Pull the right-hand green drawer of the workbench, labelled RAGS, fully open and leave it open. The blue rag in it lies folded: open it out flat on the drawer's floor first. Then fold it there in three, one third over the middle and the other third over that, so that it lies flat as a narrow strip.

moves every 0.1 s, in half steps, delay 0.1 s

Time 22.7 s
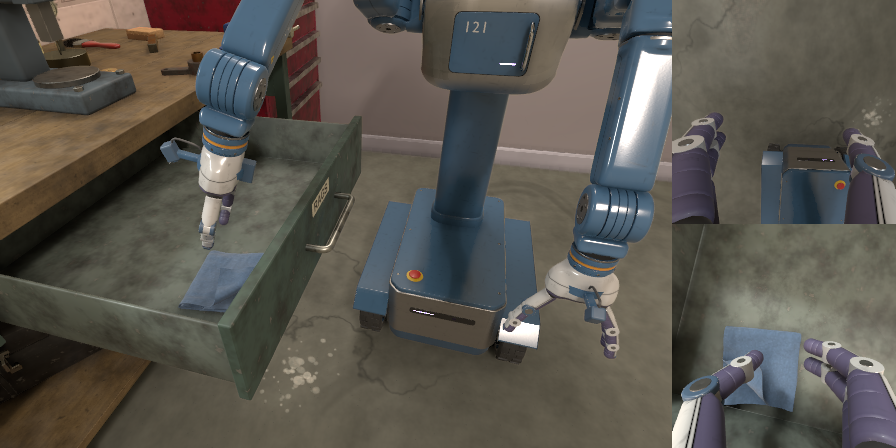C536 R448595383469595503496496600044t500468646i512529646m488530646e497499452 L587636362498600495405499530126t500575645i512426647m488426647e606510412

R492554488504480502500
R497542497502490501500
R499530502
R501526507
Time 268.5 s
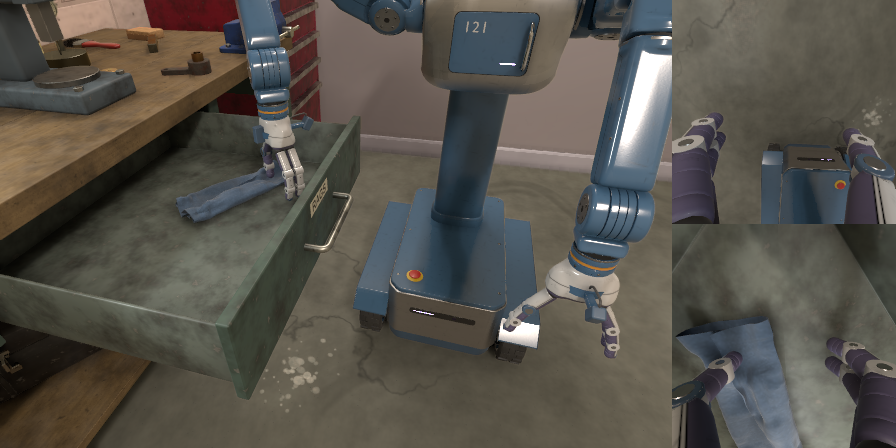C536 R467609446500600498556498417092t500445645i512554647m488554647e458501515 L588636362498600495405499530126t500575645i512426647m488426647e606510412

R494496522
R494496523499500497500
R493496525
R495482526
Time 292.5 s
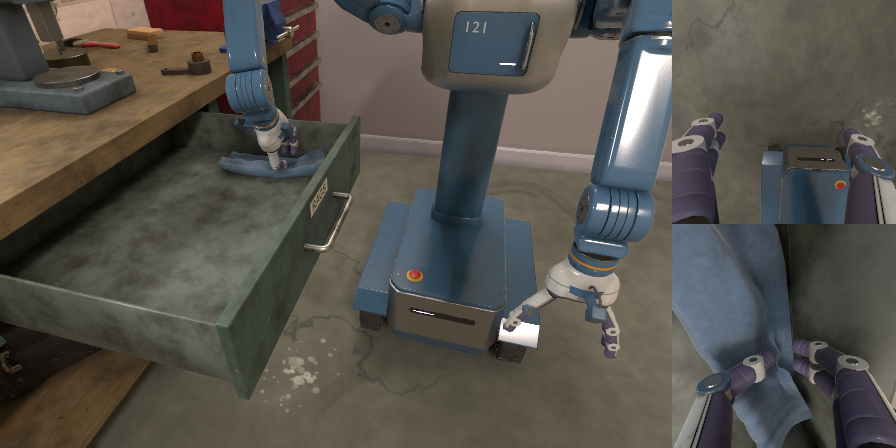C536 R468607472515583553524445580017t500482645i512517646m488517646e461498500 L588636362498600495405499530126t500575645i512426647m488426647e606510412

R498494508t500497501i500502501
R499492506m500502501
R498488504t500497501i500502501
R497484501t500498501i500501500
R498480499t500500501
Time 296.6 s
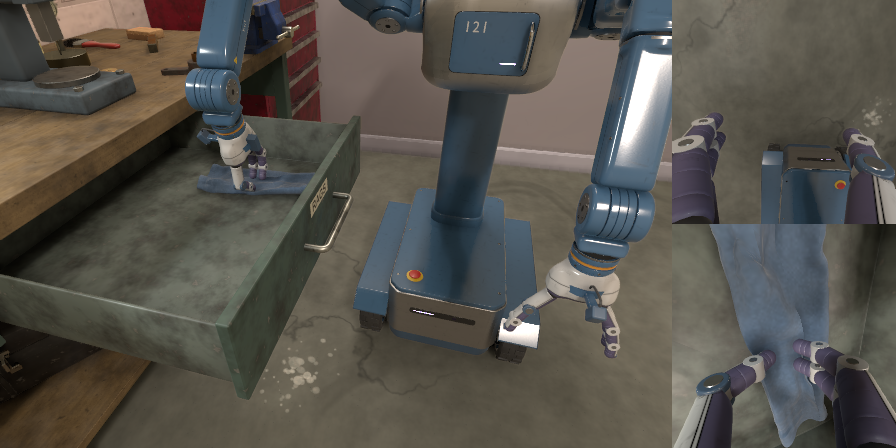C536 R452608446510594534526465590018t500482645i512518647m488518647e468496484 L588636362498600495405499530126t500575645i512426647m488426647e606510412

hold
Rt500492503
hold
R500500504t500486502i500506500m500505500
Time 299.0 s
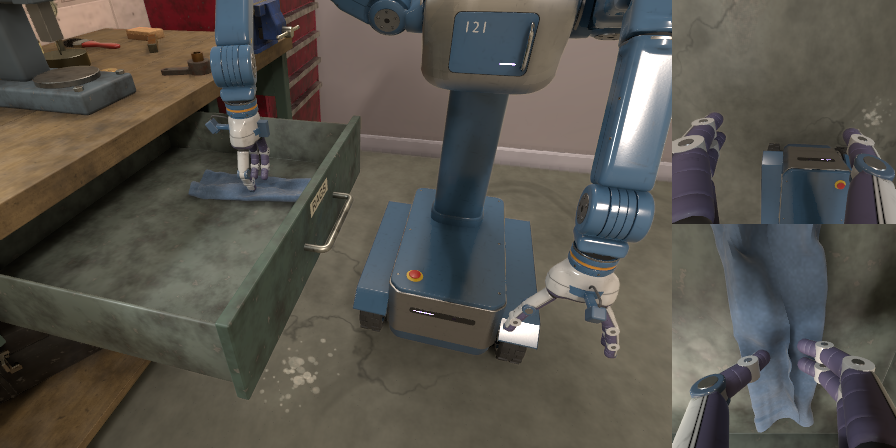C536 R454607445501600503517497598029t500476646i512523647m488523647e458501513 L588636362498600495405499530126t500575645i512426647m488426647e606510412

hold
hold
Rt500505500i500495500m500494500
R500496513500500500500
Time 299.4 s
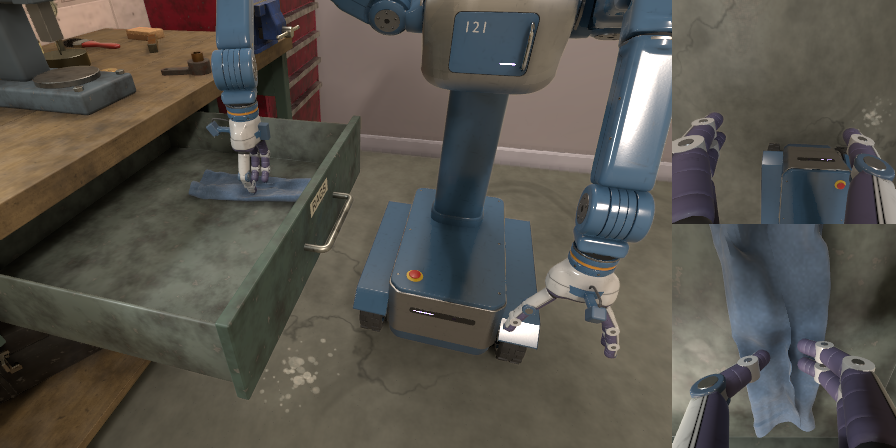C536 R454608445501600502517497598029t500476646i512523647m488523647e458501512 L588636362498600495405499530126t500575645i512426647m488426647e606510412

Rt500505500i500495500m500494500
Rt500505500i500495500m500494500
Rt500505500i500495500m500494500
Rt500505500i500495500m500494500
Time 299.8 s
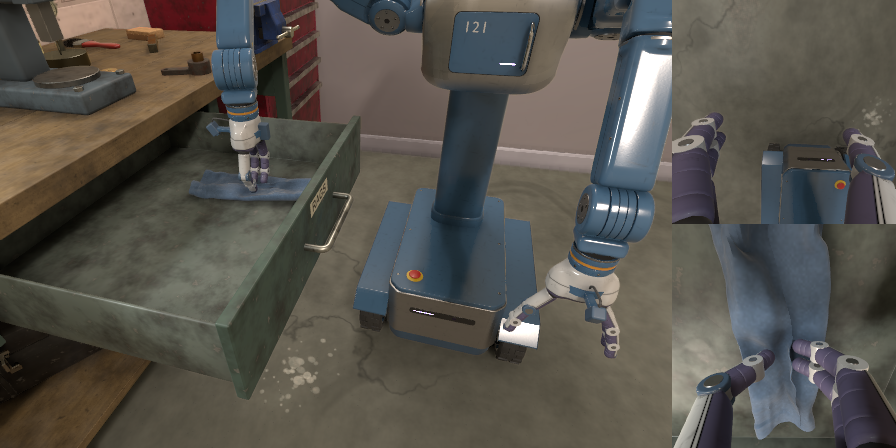C536 R454608445501600502517498599015t500483646i512516647m488515647e458501513 L588636362498600495405499530126t500575645i512426647m488426647e606510412

Rt500505500i500495500m500494500
Rt500505500i500495500m500494500
Rt500505500i500494500m500494500
Rt500506500i500494500m500494500
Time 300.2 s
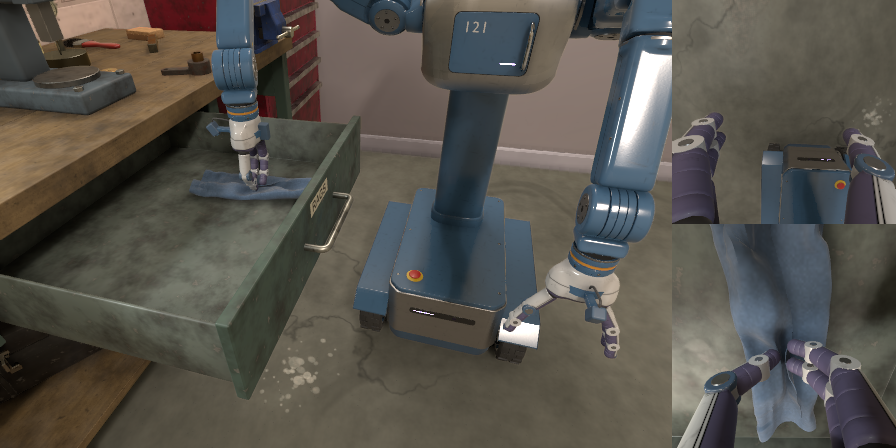C536 R454608445501600502517498599005t500488646i512511647m488509647e458501513 L588636362498600495405499530126t500575645i512426647m488426647e606510412

Rt500506500i500494500m500493500
Rt500506500i500494500
Rt500506500i500494500m500496499
Rt500505498i500496499m500494498
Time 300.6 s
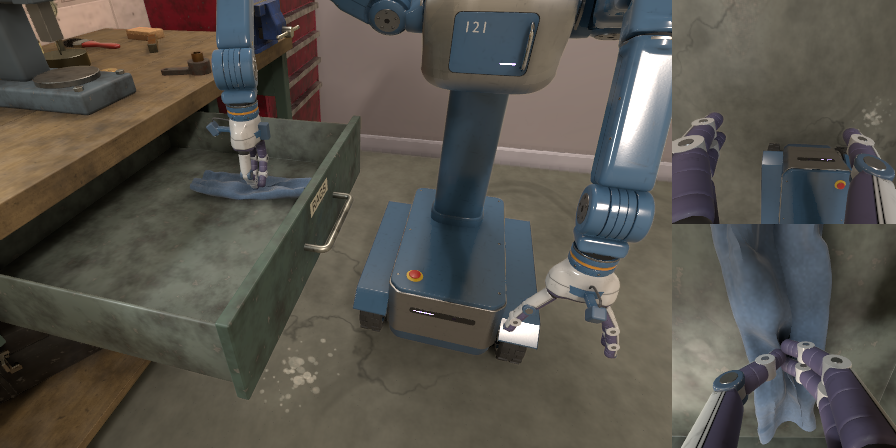C536 R454607445501600502517498599000t500494646i512505647m488503648e458501513 L588636362498600495405499530126t500575645i512426647m488426647e606510412

Rt500509495i500493496m500492496
Rt500512494i500490495m500490495
hold
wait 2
R501484512i500492496
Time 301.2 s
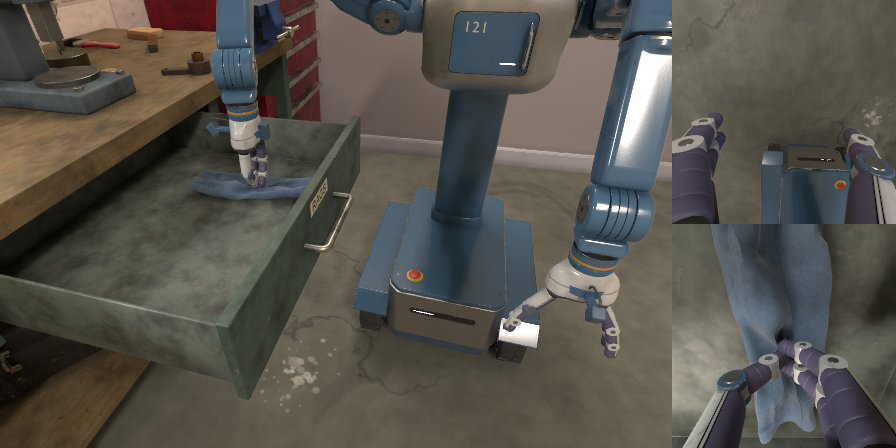C536 R454608445501600502517498599000t500497645i512502647m488501647e458501513 L588636362498600495405499530126t500575645i512426647m488426647e606510412

R500472513t500503497i500499498m500499498
R502464514t500488500i500512500m500513500
R502466514t500479500i500522500m500520499
R500466513t500477501
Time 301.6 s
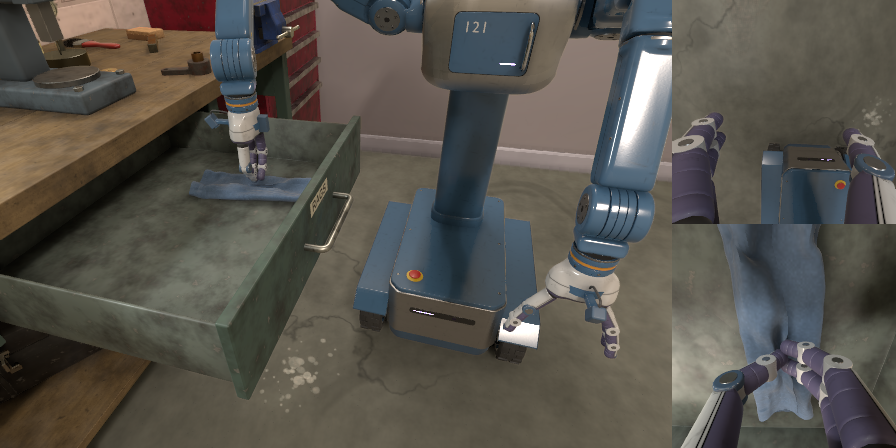C536 R454603445501600502517498599000t500492645i512507646m488507646e458501515 L588636362498600495405499530126t500575645i512426647m488426647e606510412

R500468513i500514500m500516500
Ri500507500
R502490514
hold
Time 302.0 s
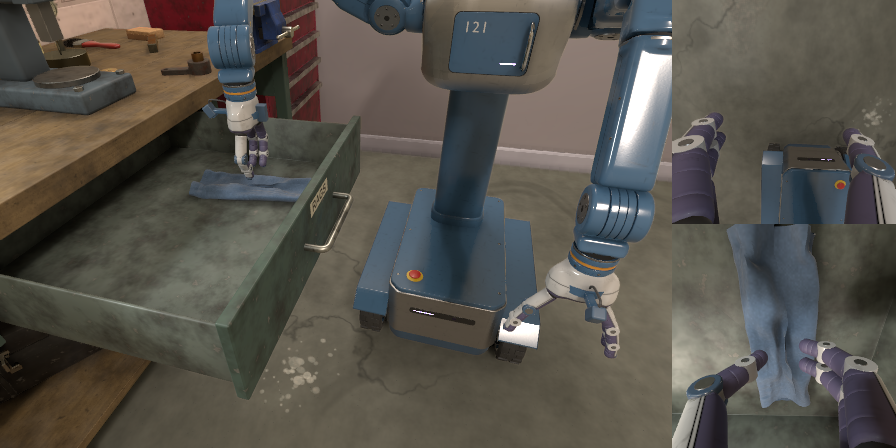C536 R454598445501600502517498599035t500473645i512525646m488525646e458500518 L588636362498600495405499530126t500575645i512426647m488426647e606510412

hold
R483504514500498500500t500501500
R466512517500496500500t500505499i500496499m500496499
R454520519498494499500t500502500i500498500m500498500
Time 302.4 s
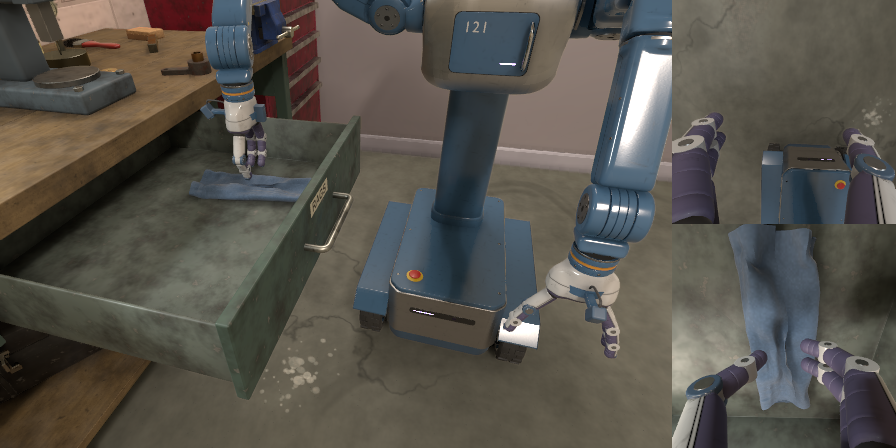C536 R451599445500600502515498599034t500474645i512525646m488526646e458502518 L588636362498600495405499530126t500575645i512426647m488426647e606510412

R455524517498494499500t500506498i500495499m500496499
R469524514t500499500i500501500m500501500
R487524514499498502500i500501501m500500501
R498522514
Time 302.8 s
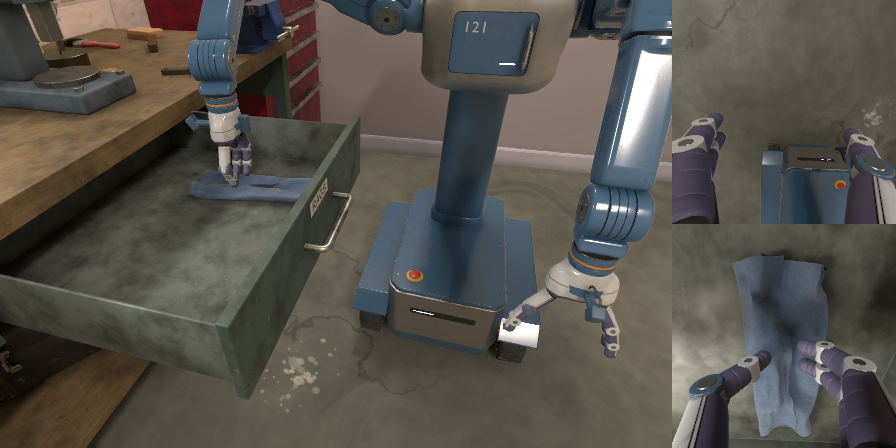C536 R444605445501600501512499599031t500476645i512523646m488524646e456505517 L588636362498600495405499530126t500575645i512426647m488426647e606510412

R502520514t500499501
R502510514
hold
hold
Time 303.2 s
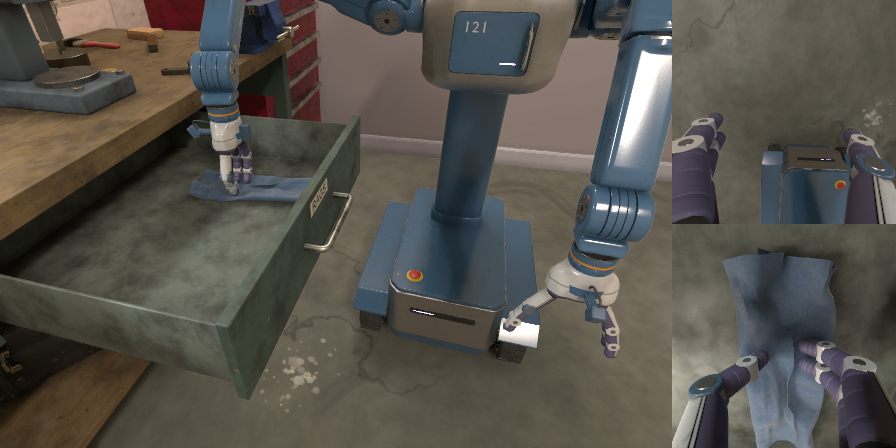C536 R444609445500600501512499599032t500475646i512524647m488524647e456506516 L588636362498600495405499530126t500575645i512426647m488426647e606510412

hold
Rt500505500i500494500m500494500
R502498514
Rt500505500i500494500m500494500
Rt500505500i500494500m500494500
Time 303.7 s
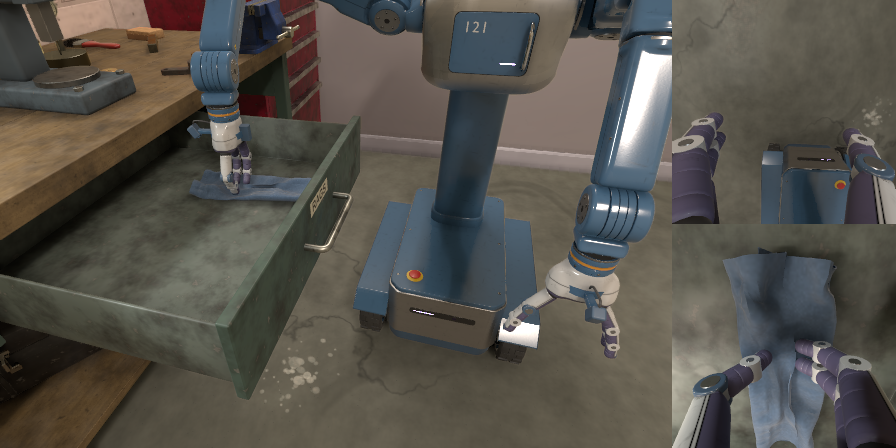C536 R444609446500600501512499599023t500479646i512520647m488519647e456506516 L588636362498600495405499530126t500575645i512426647m488426647e606510412

Rt500505500i500494500m500494500
Rt500505500i500494500m500494500
Rt500505500i500494500m500494500
Rt500505500i500494500m500494500
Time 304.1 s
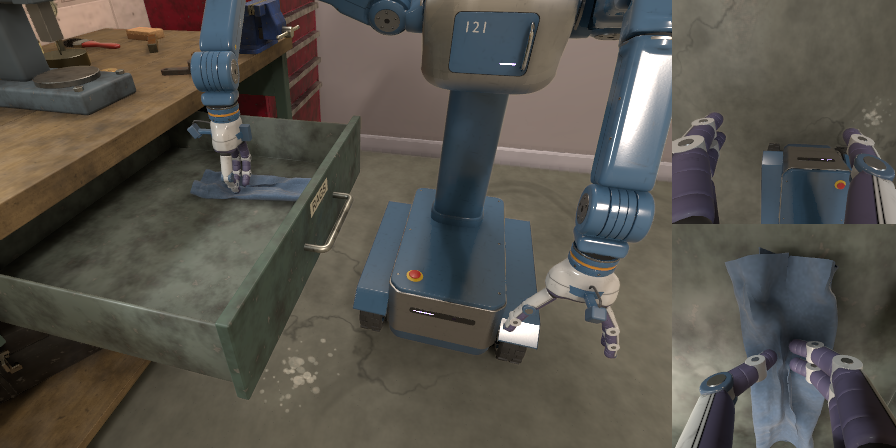C536 R444609446500600501512499599011t500484646i512513647m488513647e456506516 L588636362498600495405499530126t500575645i512426647m488426647e606510412

Rt500505500i500494500m500494500
Rt500505500i500493499m500493499
Rt500506500i500493499m500493499
Rt500506499i500494499m500493499
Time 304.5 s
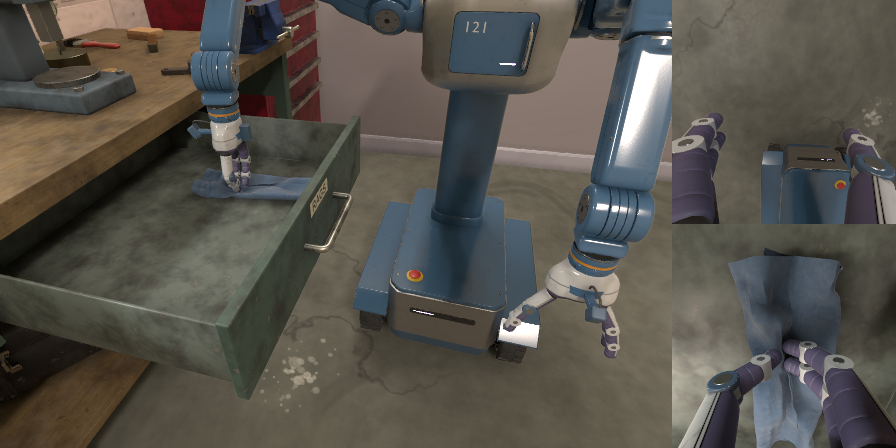C536 R444609446500600501512499599000t500490646i512506647m488506647e456506516 L588636362498600495405499530126t500575645i512426647m488426647e606510412

R500496513t500506500i500495500
Rt500505498i500497498m500497498
Rt500509496i500493497m500493497
Rt500513494i500490495m500489495
Rt500513494i500489495
hold
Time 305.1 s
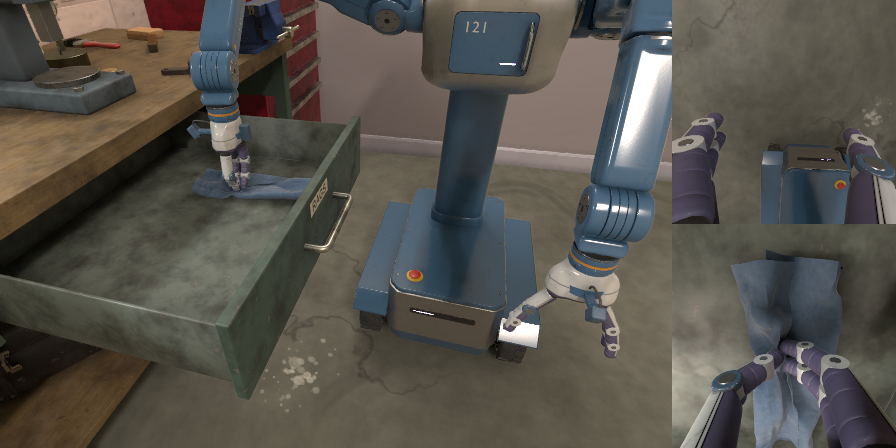C536 R444609446500600501512499599000t500492646i512504647m488504647e456506516 L588636362498600495405499530126t500575645i512426647m488426647e606510412

Ri500490496
hold
R501490512
R501482507
R501474503
R501470498
R498470495498500499500
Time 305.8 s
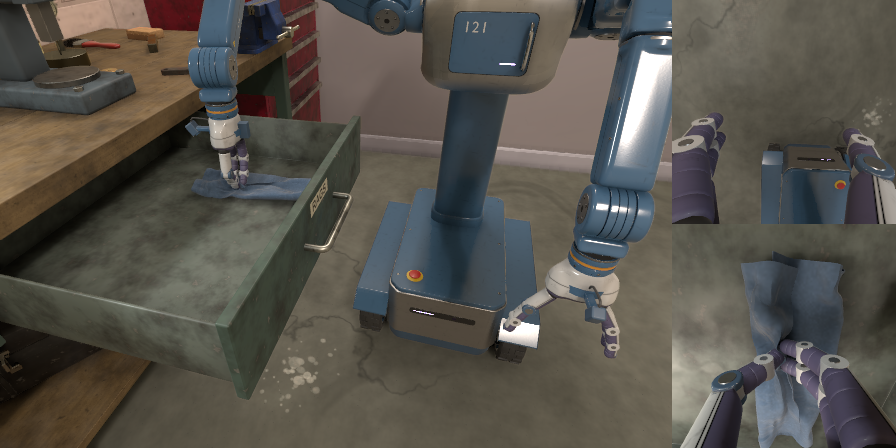C536 R443605444500600501512499599000t500492646i512504647m488503647e457503514 L588636362498600495405499530126t500575645i512426647m488426647e606510412

R498472490
R499478493
hold
hold
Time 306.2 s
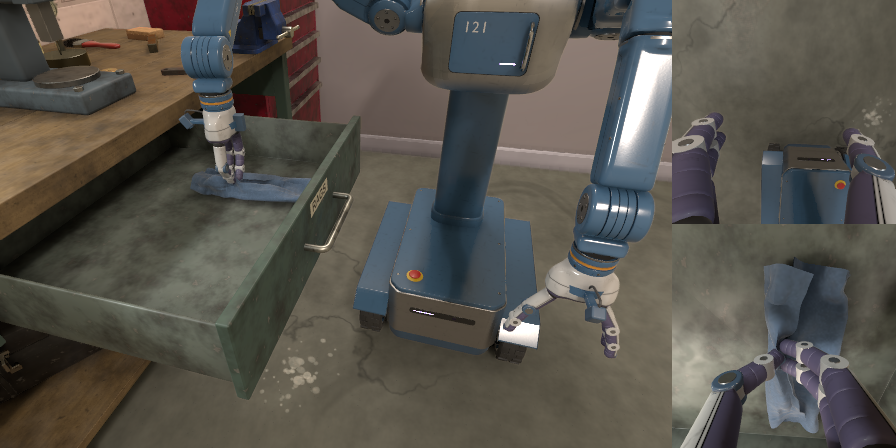C536 R443601441500600500512500599000t500492646i512504647m488503647e459499511 L588636362498600495405499530126t500575645i512426647m488426647e606510412

hold
hold
R500496509
R498494495
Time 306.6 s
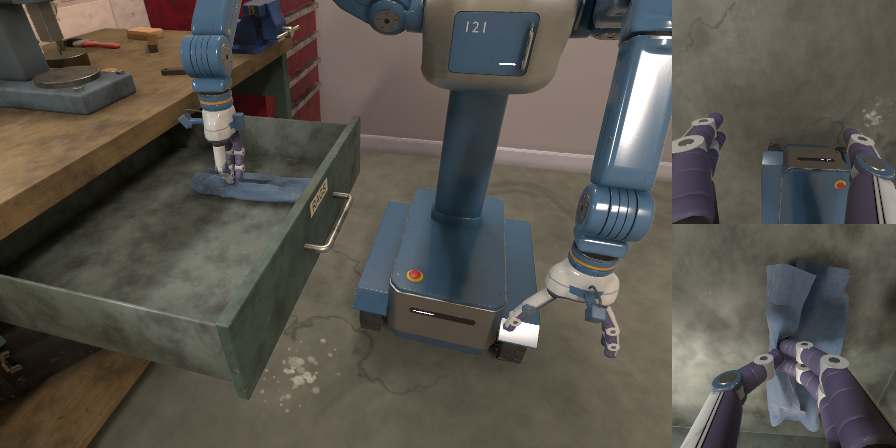C536 R443601440500600500512500599000t500492646i512504647m488503647e459499511 L588636362498600495405499530126t500575645i512426647m488426647e606510412

R496490480
R495492467
R494496464
R494504464
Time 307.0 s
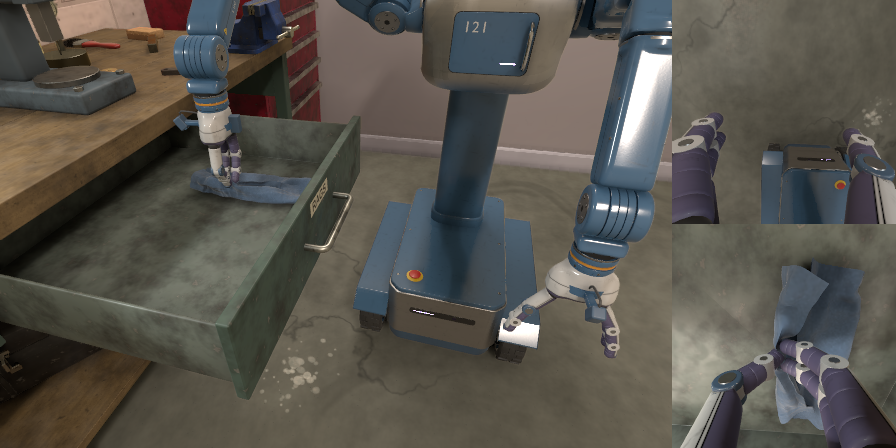C536 R442600434500600500512500599000t500492646i512504647m488503647e464494499 L588636362498600495405499530126t500575645i512426647m488426647e606510412

R494510466
R495516472
R496518476
R498518481
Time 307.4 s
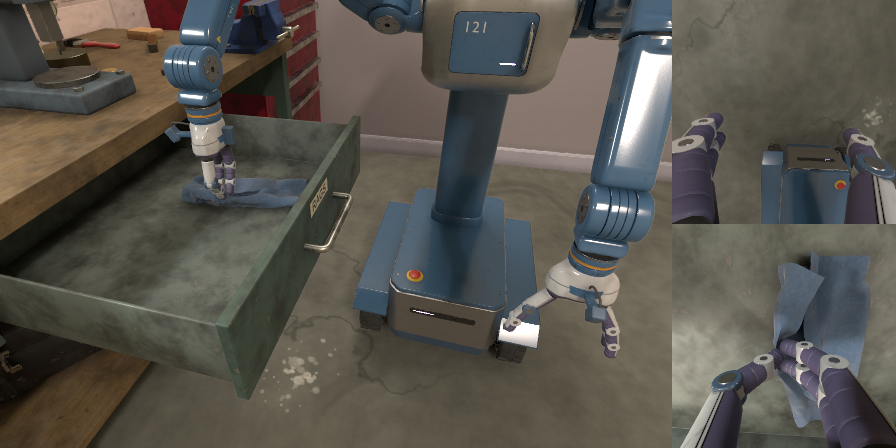C536 R440603426501600500512500599000t500492646i512504647m488503647e468495487 L588636362498600495405499530126t500575645i512426647m488426647e606510412

R498518486
R498510495
hold
hold
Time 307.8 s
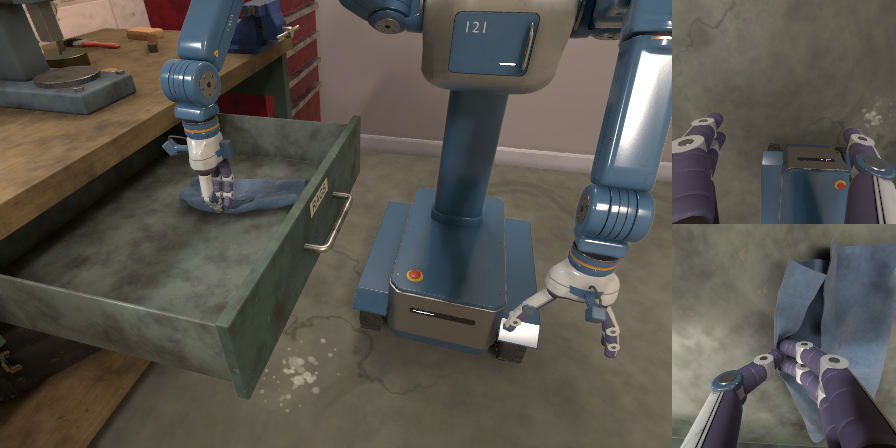C536 R440607422501600500512500599000t500492646i512504647m488503647e469496482 L588636362498600495405499530126t500575645i512426647m488426647e606510412

hold
R501496507
Rm500491496
Rt500507496i500496497m500497497
Rt500496498i500507499m500507499
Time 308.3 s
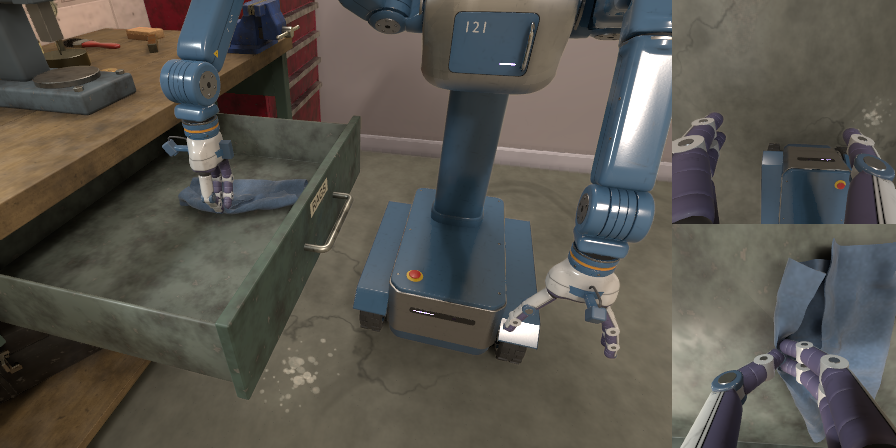C536 R440607422501600500512500599000t500492646i512504647m488504647e469496482 L588636362498600495405499530126t500575645i512426647m488426647e606510412

Rt500489499i500514499m500515499
Rt500487500i500515500m500515500
Rt500491501
Rt500497500i500504500
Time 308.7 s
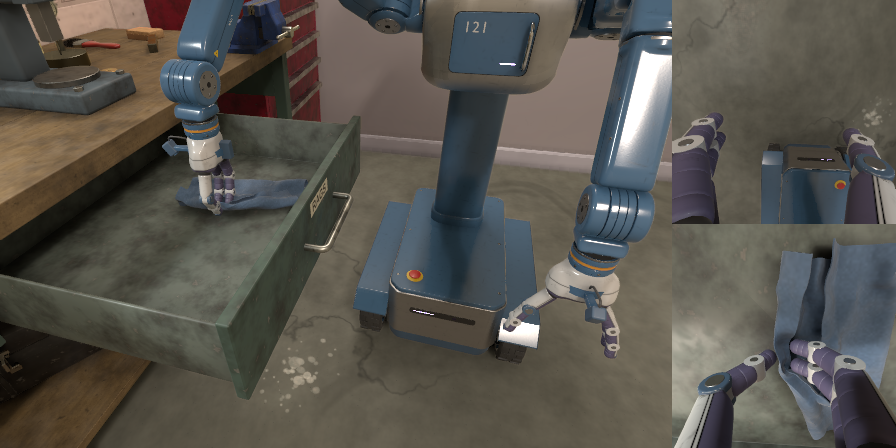C536 R440607422501600500512500599018t500481645i512517646m488517646e469496482 L588636362498600495405499530126t500575645i512426647m488426647e606510412

Ri500501500m500501500
hold
hold
hold
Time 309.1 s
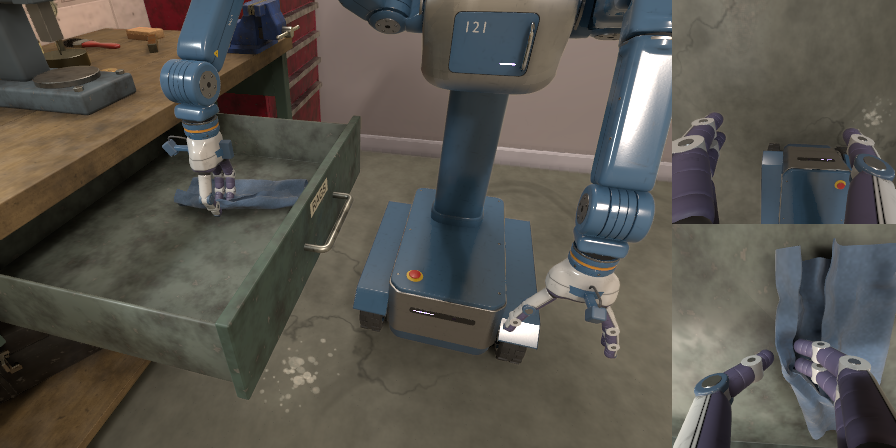C536 R440607422501600500512500599022t500480645i512519646m488519646e469496482 L588636362498600495405499530126t500575645i512426647m488426647e606510412

R500488509
R501478512
R502470514
R504468515
R506462520
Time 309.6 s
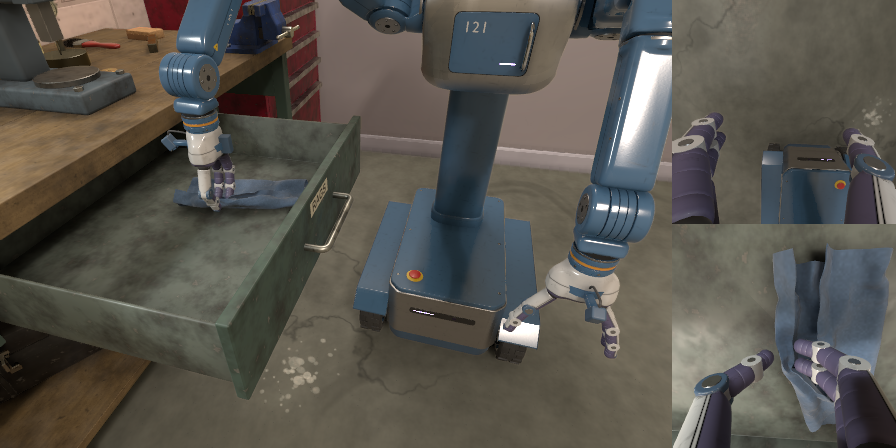C536 R440603423501600500512500599022t500480645i512519646m488519646e469495485 L588636362498600495405499530126t500575645i512426647m488426647e606510412

R511454529500498500500
R518448541500496500500
R523444550502494501500
R520450547502494501500
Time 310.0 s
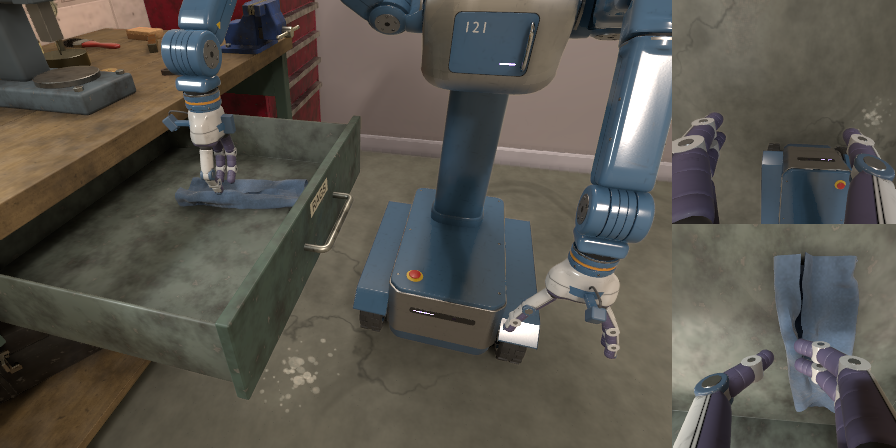C536 R442595427500600499510501599022t500480645i512519646m488519646e467490494 L588636362498600496405499530126t500575645i512426647m488426647e606510412

R517460539
R510478527
R505490518503500499500
hold
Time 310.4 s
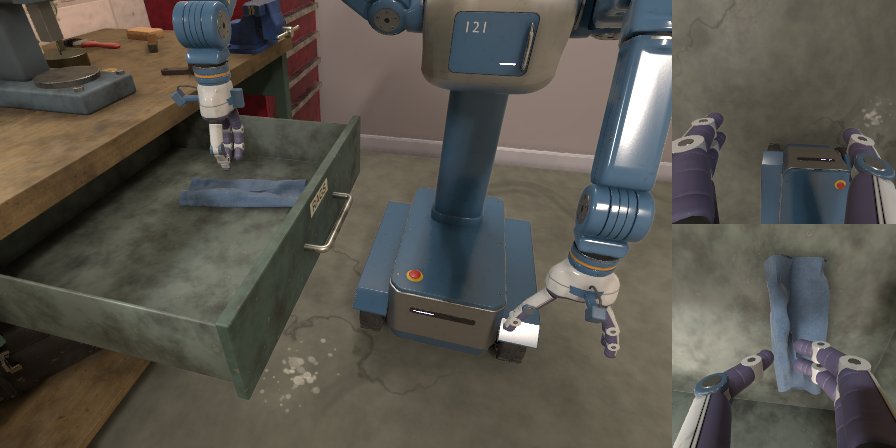C536 R446587433500600499507501600022t500480645i512519646m488519646e466489506 L588636362498600495405499530126t500575645i512426647m488426647e606510412

hold
R483512523t500504500i500496500m500496500
R465528539498502499500
R446544555t500501500i500499500m500499500
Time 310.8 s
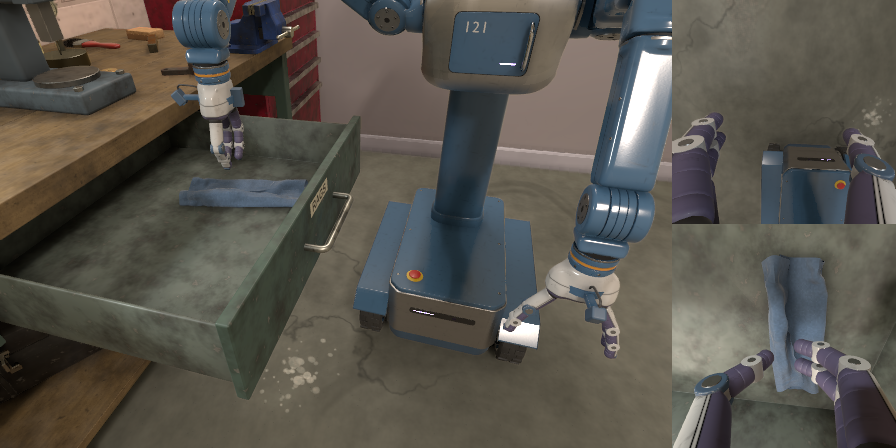C536 R444589435500600500507500600018t500482645i512517646m488517646e463493509 L588636362498600496405499530126t500575645i512426647m488426647e606510412

R441552561498504499500t500506498i500495499m500496499
R450554556497504501500t500500501i500499500m500501500
R465550543t500506498i500495499m500496499
R480542530t500498501i500501501m500501501
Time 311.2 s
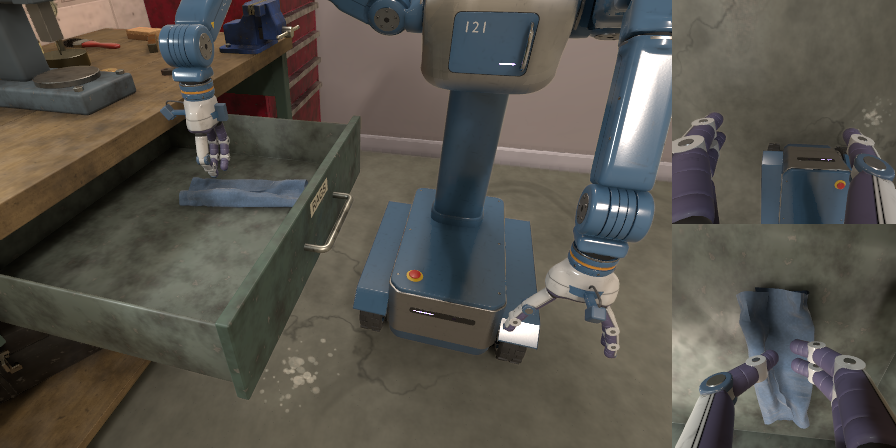C536 R434599443501600498509502600012t500486645i512514646m488515646e457504517 L588636362498600495405499530126t500575645i512426647m488426647e606510412

R493534519t500499501i500501501m500499501
R502528514m500500501
R505524513
R503512512
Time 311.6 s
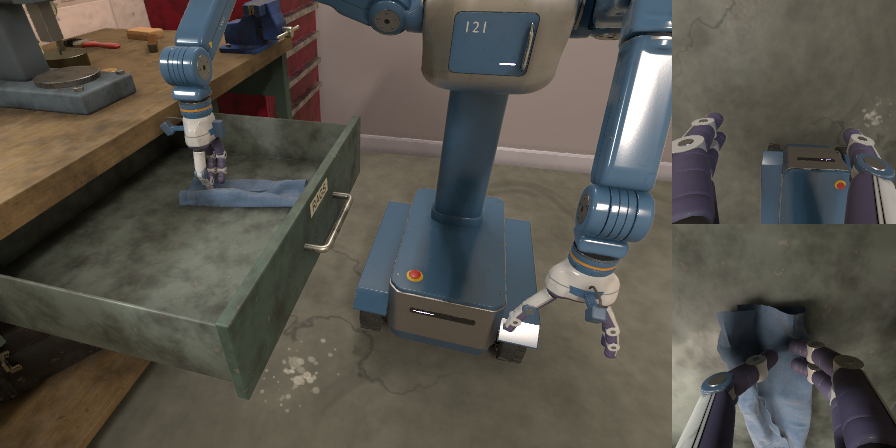C536 R431607445500600498509502600012t500485646i512514647m488515647e455508516 L588636362498600495405499530126t500575645i512426647m488426647e606510412

R503502512
Ri500501500
Rm500501500
Rt500494499i500507500m500506500
R505500509t500480499i500521500m500521500
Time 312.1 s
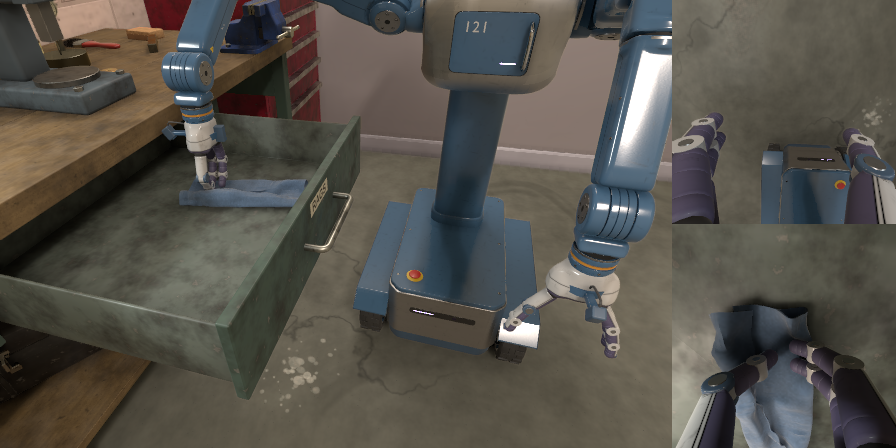C536 R431609445500600498509502600012t500485646i512514646m488514646e455508515 L588636362498600495405499530126t500575645i512426647m488426647e606510412

R505498504t500464498i500537499m500537499
R505498504t500452495i500551496m500551496
R505500504t500458497i500557491m500558491
R505500503t500473500i500549487m500550487
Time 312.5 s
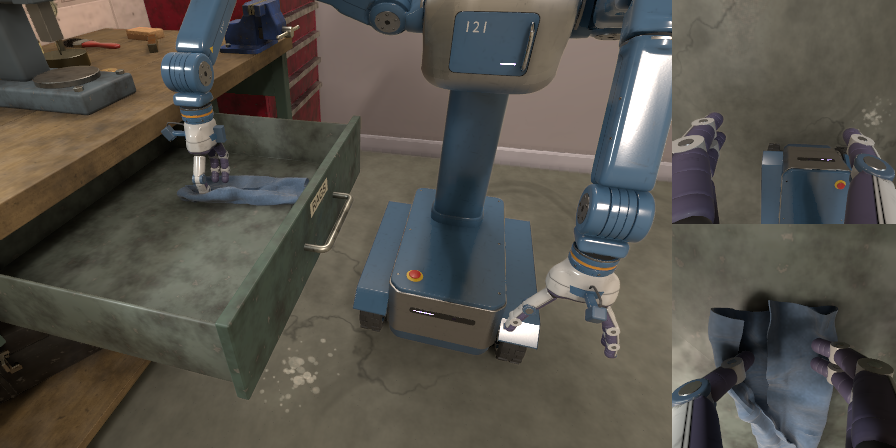C536 R431609444500600498509502600095t500443644i512556645m488555645e456506512 L588636362498600495405499530126t500575645i512426647m488426647e606510412

R504496500t500486501i500531490m500528492
R504494500t500497502i500499504m500498504
R505494503i500484510m500484510
R504496502i500482510m500484509
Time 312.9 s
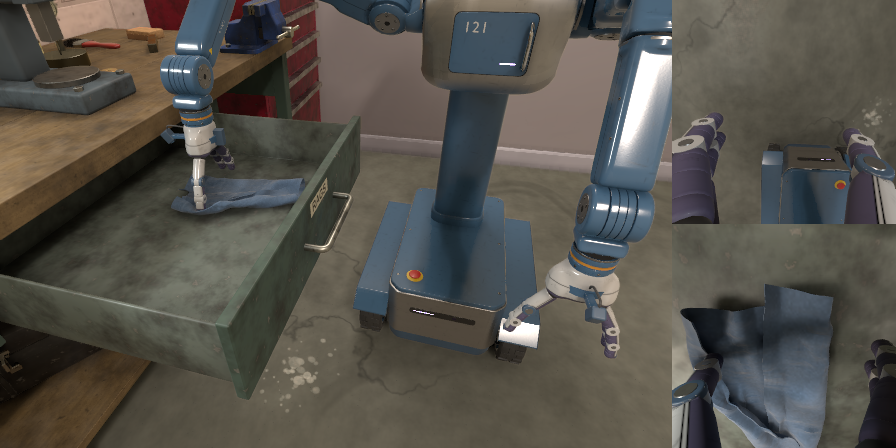C536 R431610442500600498509502600126t500423644i512593636m488591637e457505509 L588636362498600495405499530126t500575645i512426647m488426647e606510412

R504496502i500489505
R504496502t500501500m500495502
R504494502
R504496502i500497501m500497501
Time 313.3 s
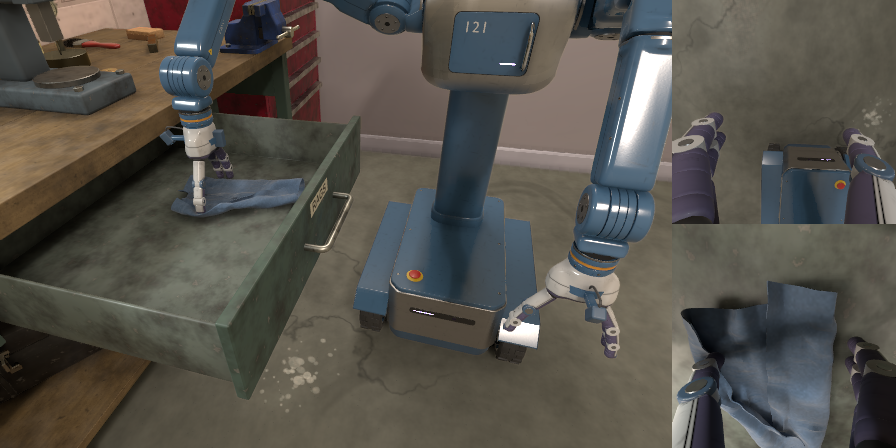C536 R431610440500600498509502600126t500425645i512576646m488576646e458503506 L588636362498600495405499530126t500575645i512426647m488426647e606510412

R504496502i500498501
R504496500
R504496500
R504498500503502499500m500499500
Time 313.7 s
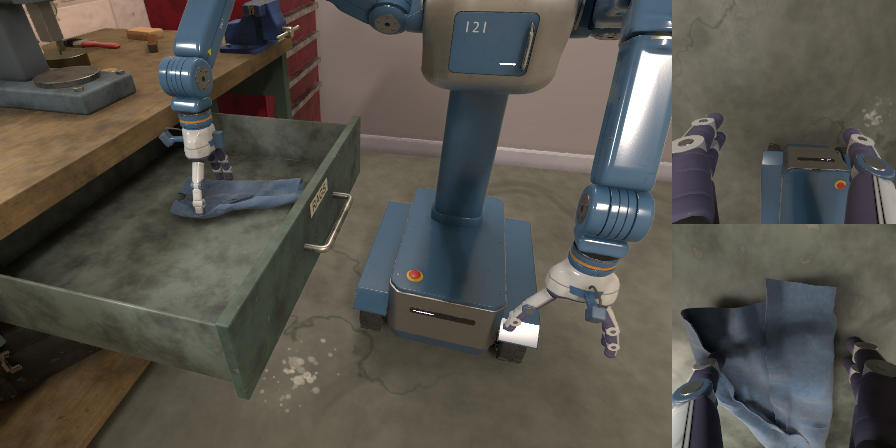C536 R432610439500600498509502600126t500425645i512575646m488574646e459502503 L588636362498600495405499530126t500575645i512426647m488426647e606510412

R504498502
R504496500500500500500
R504496500
R502496501
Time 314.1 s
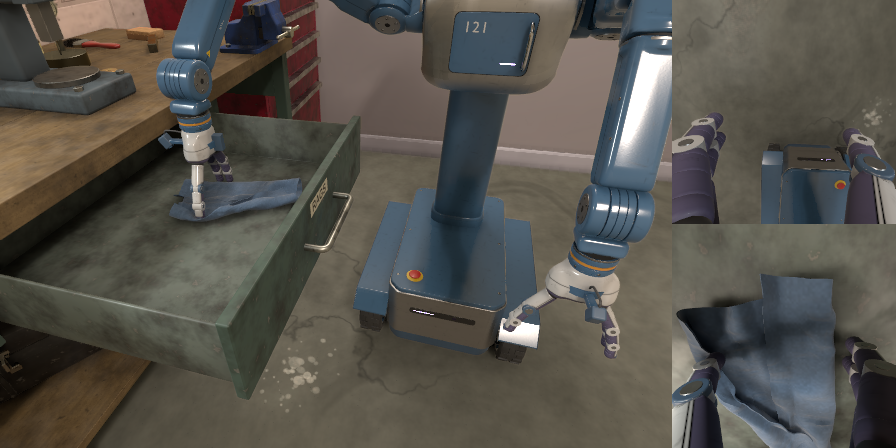C536 R432610436500600499509501600126t500425645i512574646m488574646e460501499 L588636362498600495405499530126t500575645i512426647m488426647e606510412

R502496501
R503496499
R503496499
R503496499
